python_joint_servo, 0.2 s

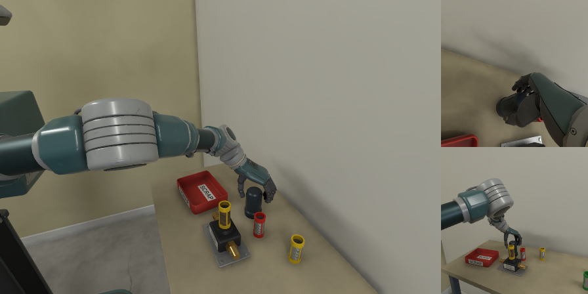R joints 104 19 -125 78 -110 56 -92, 690 -64 67, 0 -1 -100, 96 -27 0, 57, tips 15 10 124, 21 82 126, 4 83 125, -13 84 122, -27 85 109. Torso joints 687. Base. Camera 455 -589 535, 21 86 -46, 97 -24 -1
arm.servo_j([1.821, 0.323, -2.187, 1.359, -1.927, 0.971, -1.613])
arm.gripper.move(0.057)
arm.move_thumb(0.015, 0.010, 0.124)
arm.move_index(0.021, 0.082, 0.126)
arm.move_middle(0.004, 0.083, 0.125)
arm.move_ring(-0.013, 0.084, 0.122)
arm.move_little(-0.027, 0.085, 0.109)
torso.move(0.687)
base.move(0.000, 0.000, 0.000)

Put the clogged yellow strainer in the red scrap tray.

arm.servo_j([1.874, 0.351, -2.165, 1.410, -1.921, 1.012, -1.550])
